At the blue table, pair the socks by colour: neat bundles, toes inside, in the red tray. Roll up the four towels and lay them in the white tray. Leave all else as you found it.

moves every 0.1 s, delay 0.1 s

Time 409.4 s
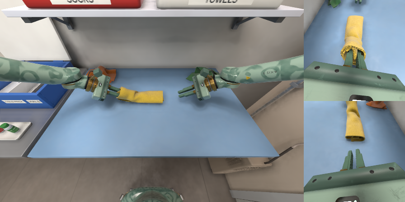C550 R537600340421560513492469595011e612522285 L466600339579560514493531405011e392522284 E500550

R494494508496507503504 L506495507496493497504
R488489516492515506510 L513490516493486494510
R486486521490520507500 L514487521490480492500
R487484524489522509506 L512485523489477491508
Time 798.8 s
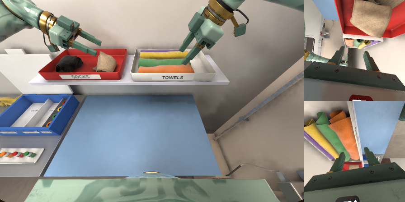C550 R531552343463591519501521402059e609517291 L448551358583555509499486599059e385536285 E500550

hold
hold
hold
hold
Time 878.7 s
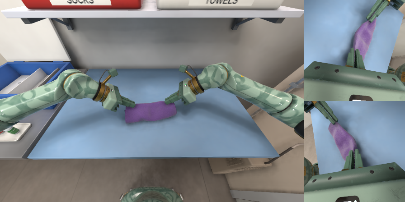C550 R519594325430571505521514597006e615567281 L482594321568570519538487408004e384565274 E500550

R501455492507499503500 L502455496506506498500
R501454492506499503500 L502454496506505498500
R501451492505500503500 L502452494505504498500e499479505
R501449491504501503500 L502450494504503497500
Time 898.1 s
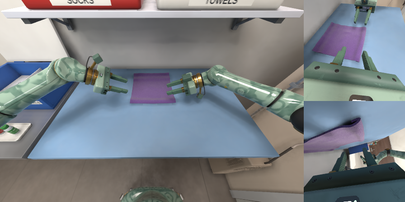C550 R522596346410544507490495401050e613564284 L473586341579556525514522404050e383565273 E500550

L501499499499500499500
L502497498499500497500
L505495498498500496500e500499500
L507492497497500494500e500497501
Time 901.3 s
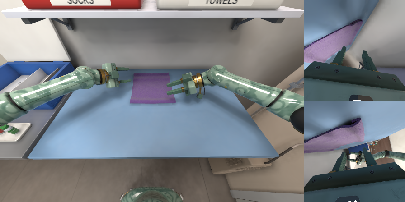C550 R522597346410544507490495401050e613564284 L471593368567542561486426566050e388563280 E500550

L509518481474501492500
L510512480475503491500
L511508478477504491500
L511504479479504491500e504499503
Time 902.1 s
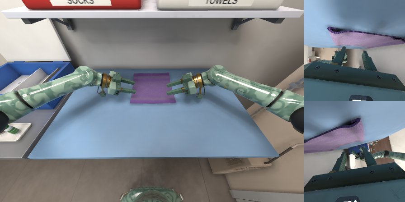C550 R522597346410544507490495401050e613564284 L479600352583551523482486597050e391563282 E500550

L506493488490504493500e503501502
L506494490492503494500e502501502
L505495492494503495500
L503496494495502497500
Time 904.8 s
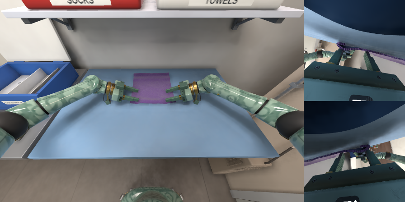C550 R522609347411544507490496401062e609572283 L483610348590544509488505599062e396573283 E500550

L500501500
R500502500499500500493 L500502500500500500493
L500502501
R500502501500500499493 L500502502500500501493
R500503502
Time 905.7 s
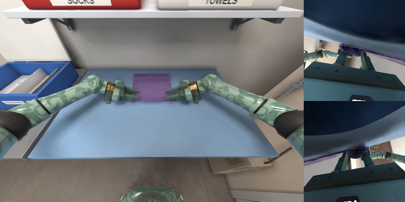C550 R522609348410544507490495401041e608572284 L483610348590543508488505599041e397573284 E500550

R501502502500500499492 L499502502500500501493
R501503503 L499503503
R501503503500500499493 L499503503501500501492
R501502503 L499502503
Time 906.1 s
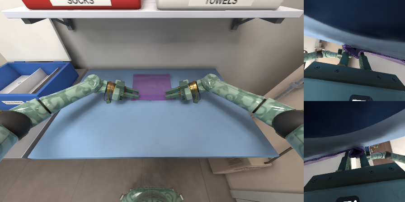C550 R522609349410543506491495401027e608573285 L483610349590543508488505599028e398573284 E500550

R501502503500501499490 L499502503500500501490
R501503502500501499490 L499503502500500501490
R501502501500500499494 L499503501500500501494
R501502501500500499494 L498502501500499501494
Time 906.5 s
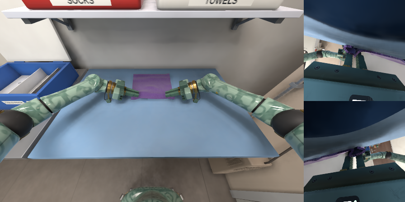C550 R522609350410543507490495401011e607573285 L483610350590543508489505599012e398573285 E500550

hold
hold
hold
R502503501500500499490 L499503500
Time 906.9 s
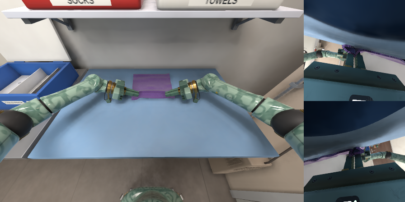C550 R522609350410543506490495401005e607573285 L483610350590543509488505599006e398573284 E500550

hold
hold
R502502501500501499500
hold
hold
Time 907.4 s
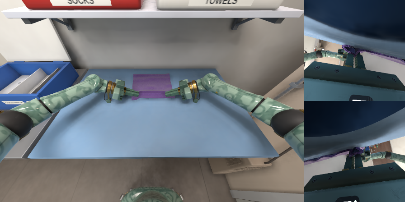C550 R522609350410543506491495401005e607573285 L483610350590543509488505599006e398573284 E500550

R501503500
hold
hold
hold
hold
hold
hold
R502502501
hold
hold
R502503500
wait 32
R502493501502499499500 L498493500503502501500
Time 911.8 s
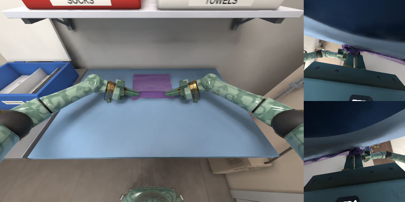C550 R522609350410543507490495401005e607573285 L483610350590543509488505599006e398573284 E500550

R501483500505498500500 L498483500505502500500
R501472496505501503500 L499471496505499497490
R501465490504504505500 L499464490505496495500
R501460485505506507500 L499459484505494493500
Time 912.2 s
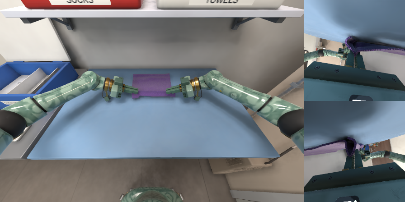C550 R522603349410542508491500400005e610571283 L483604349590541510489500599005e395571283 E500550

R501457483506507509500 L499457482506494491500
R501458480507507509500 L499458479507494491500
R500459478509507509500 L499459478509493492500
R500461477510507508500 L499461477510493492500
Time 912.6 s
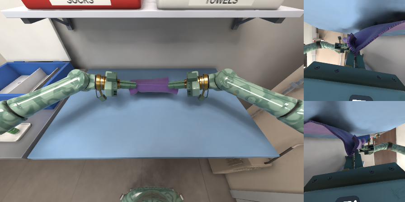C550 R522584341407529522479508402005e619567276 L483585341593529523478492597005e386568275 E500550

R500464478511507507500 L499463477511494493500
R500467479512506507500 L500466477512494494500
R500469480513506506500 L500469479513494494500
R500473480513506504500 L500472480513494495500
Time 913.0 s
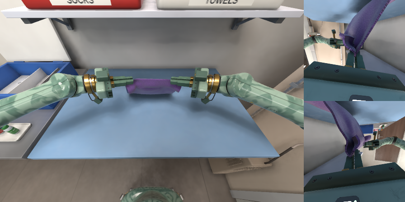C550 R522571333407517533470519406005e627564267 L483572333592517534469481593005e378564267 E500550

R499477481514506502500 L500476481513494497500
R499480483515505501500 L500480482514495500500
R499483484515504499500 L501484484515496501500
R499488486515503497500 L500489486515497503500
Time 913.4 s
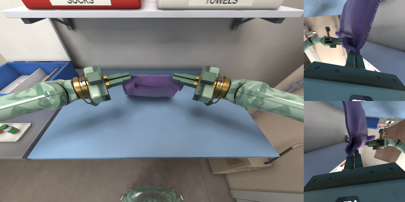C550 R522560325410504544461538416004e632556263 L483560325589504545460462584005e373555262 E500550

R501493490515503495500 L499493490516497505500
R500498494516502493500 L500497494516498507500
R500499498518501491500 L500499498518499509500
R500500500525500487500 L500500500525500514500
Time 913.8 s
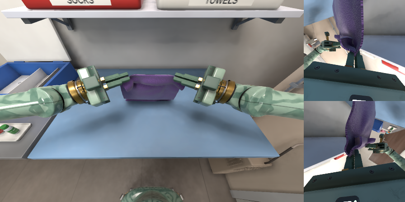C550 R522558321412501548461556427004e633545263 L483558321588500548461444573005e372546261 E500550

R500500500532500482500 L499500500532500518500
R501500500536500480500 L500499499536500520500
R500499499536500480500 L500499499537500520500
R500500500537500480500 L500500500536499520500
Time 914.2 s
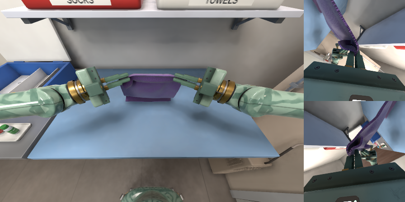C550 R522558321412500548478589459004e633542263 L483558321588500548478411541005e372543262 E500550

R501500500537500480500 L499500500536499519500
R501499500537500480500 L499499499537500520500
R501499499536500481500 L499499499537500520500
R500499499536499481500 L500500499536501520500
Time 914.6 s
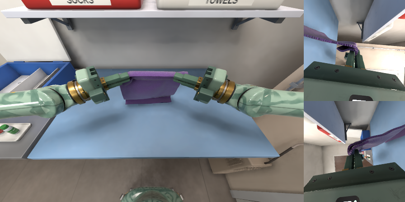C550 R522558321412500548510598518004e632540264 L483558321588500548510402481005e372541262 E500550

R501500500537498481500 L500500500537502519500
R501500500537498481500 L500499500537502519500e501497501
R500500499537498481500 L500499499537502518500
R500499499537498482500 L500499499537502518500
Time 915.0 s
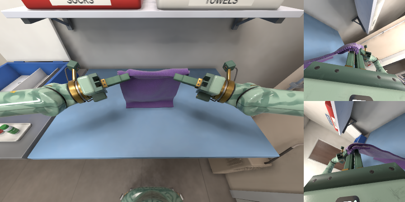C550 R522558322411499545532568565004e632540264 L483558321589499545532432434005e373540263 E500550

R500500500537498482500e500498501 L499500499537502518500
R501500500537498482500 L499500499538502518500
R501499499535498484500 L499499499535502516500e500497500
R501499499522498490500 L500499499522501510500
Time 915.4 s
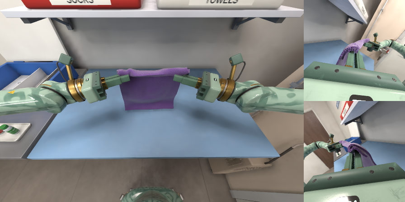C550 R522558321409499542541522589004e632539264 L483558321591499542541479411005e372540263 E500550

R501499499508499496500
hold
L499500500500500500500
hold
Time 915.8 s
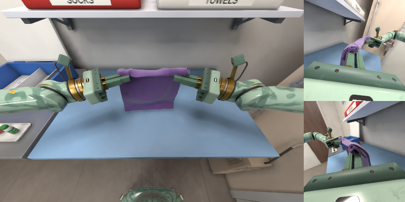C550 R522558321408499540540500592004e632539264 L483558321591499541541500409005e373540263 E500550

R500500500 L499499499
hold
hold
hold
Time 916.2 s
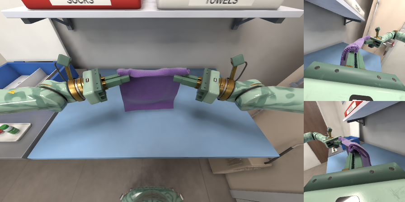C550 R522558322408499540540501592004e632539264 L483558321591500540540500409005e373539263 E500550

hold
hold
hold
hold
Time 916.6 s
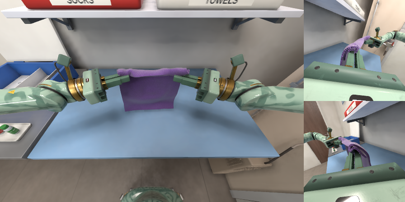C550 R522558322408499540540501592004e632539264 L483558321591499540540500409005e373539263 E500550

hold
hold
hold
hold
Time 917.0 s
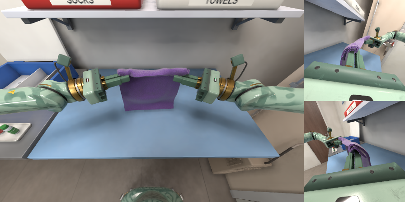C550 R522558322408499540540501592004e632539264 L483558321591499540540500409005e373539263 E500550

hold
R500498498516499493500 L501498499516501507500
R499497497532498486500 L502497498532502514500
R499498498539498484500 L502498498538502516500
R500499499539498484500 L501499499538502515500
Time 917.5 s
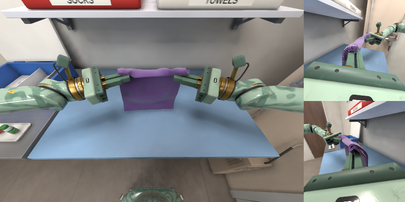C550 R521557321408500538537476590004e632540264 L483557321592500539538524411005e373540263 E500550

R500499500539498485500 L500500499539502515500
R500499500538498485500e498499502 L500499499539502515500
R500499499538499485500 L500499499539501515500
R500499499539499485500 L500499499539500514500
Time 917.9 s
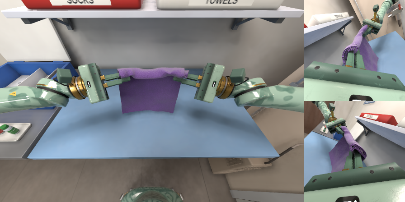C550 R521557321406499535526430566004e632541264 L484557321593499536526570434005e373542263 E500550

R501500499539500486500 L500500499538500514500
R500499500539500486500 L500500499538500514500
R500499499539500486500 L500499499539500514500e499504499
R500499499539500486500 L499499499539500514500
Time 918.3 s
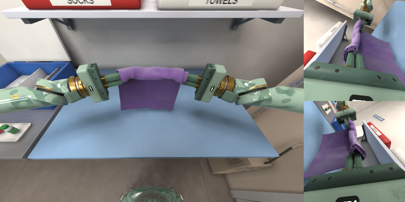C550 R521557321406500534506402517004e633544264 L484557321594500535507598483004e373545263 E500550

R501500500538500486500 L500499499539500514500
R500499500538500486500 L500500499539499514500
R500500499539500486500 L500500499539499514500
R500500499539500486500 L500500499539500514500
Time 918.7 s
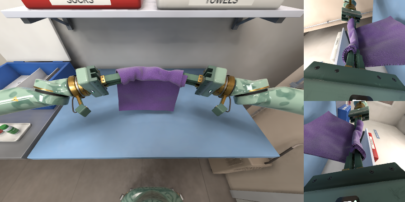C550 R521557321406500534486409461004e633548263 L484557321594500534486591539004e372548262 E500550

R501499499539500486500 L500499499539500514500
R500499500539500486500e501501499 L500499500539500514500
R500499499538500486500 L500500499539500514500
R500499499538500485500 L500500499538500514500
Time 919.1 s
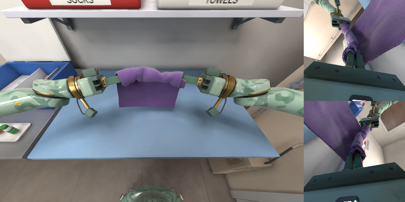C550 R521557321406500534470456415004e633550263 L484557321594500535469544584004e372551262 E500550

R500500500539500485500 L500500499538500514500
R500500500539500486500 L500499500539500514500
R500500499539500486500 L500500500539499514500
R500499499539501486500 L500500499539499514500
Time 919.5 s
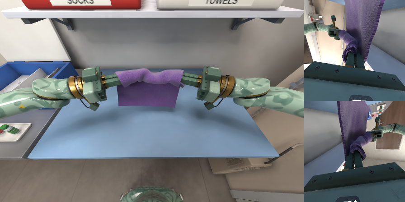C550 R521557321406501534466508406004e633552262 L484557321594500534466492594004e373553261 E500550

R500499499538502485500 L500499499539498515500
R500500500538503485500 L500499500538497515500
R501500500538504485500 L500499500538496515500
R501499499538504484500 L500500499538496515500
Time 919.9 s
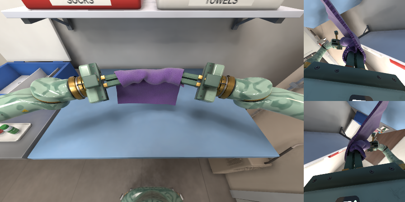C550 R521557321407501536474570433004e633555262 L484557321593501537474430567004e373556261 E500550

R500499499538504484500 L499500499538496516500
R500499499537503483500 L499500500537497517500
R500499500537502483500 L500500500537498517500
R500499500537501483500 L500500499537499517500
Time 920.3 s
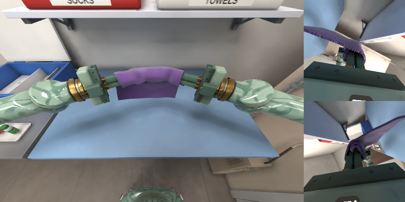C550 R521557321409500542493598483004e633556261 L484557321591500542492402518004e372556260 E500550

R500500499537500483500 L499500499538499517500
R501499499535500483500 L499499500535500517500
R501499499522501489500 L500499500522500511500
hold
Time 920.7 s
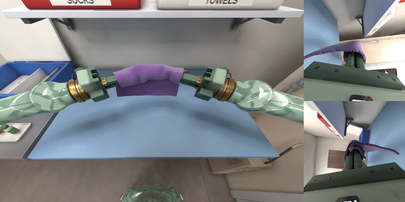C550 R521557321409500542517592536004e633556261 L484557321590500543517408465004e372556260 E500550

R500500500501500500500 L499500499
hold
hold
R501499499
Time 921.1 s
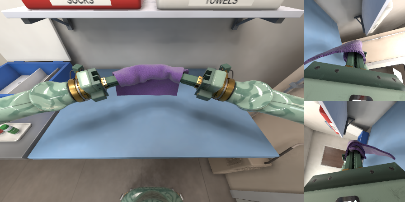C550 R521557321409500542520588542004e633556261 L484557321590500543520411459004e372555260 E500550

hold
hold
hold
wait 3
R500499500514500493500 L500499499515500506500
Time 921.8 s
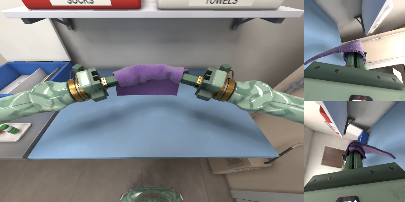C550 R521557321409500542520589542004e633556261 L484557321590500543520411459004e372555260 E500550

R501499500528500487500 L500499499529500513500
R501499499533500485500 L500500500534500516500e501513499
R501500499532500485500e499511497 L500499500533500515500e502518497
R500499499525501488500e499511498 L499500500525499511500e501515497
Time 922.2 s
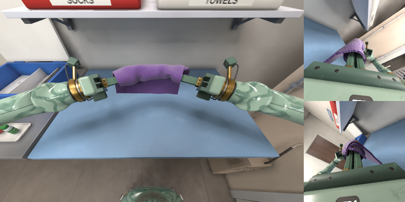C550 R521557321409500542533562571003e633557260 L484557321591500542533438429004e373558260 E500550

R500500500517501492500 L500499499517499508500
R500499499513501494500e501493502 L501499499513499506500e497487504
R500499500512500494500e503475505 L500500500512500506500e497470505
R501499499512500494500e503474504 L498500500512500506500e498473503
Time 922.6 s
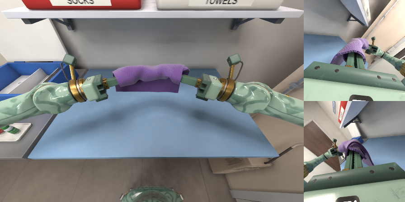C550 R521557321409500542539538584003e632559260 L484557321590499543539463416004e373559260 E500550

R501499499516500493500 L498499499515500507500
R500500499524500489500e500502499 L499499499523500511500e500502499
R501500500530500485500 L500500500531500515500
R501500500533500484500 L500500500534500516500
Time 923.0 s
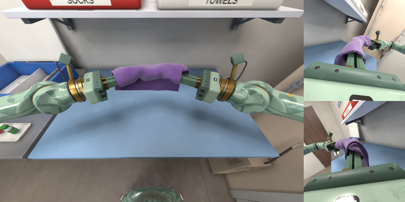C550 R521557321409500542542506591003e633553261 L484557321590500543542493410004e372553261 E500550

R501499499534500484500 L499499500534500516500
R500500499534500484500 L499499500534500516500
R500501499529498487500 L500500500530502513500
R500504500517493493500 L500503500517507507500e500486505
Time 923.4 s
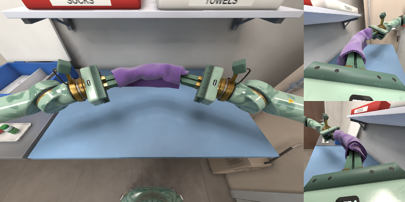C550 R521557321409500542538460583003e633554261 L484557321591500542538540417004e372554261 E500550

R501510500505489497500 L499510499505510503500
R501522498500488497500 L499523497500511503500e502481509
R501532496499489495500 L499532497499509504500
R500538496498491493500 L499537497498508507500
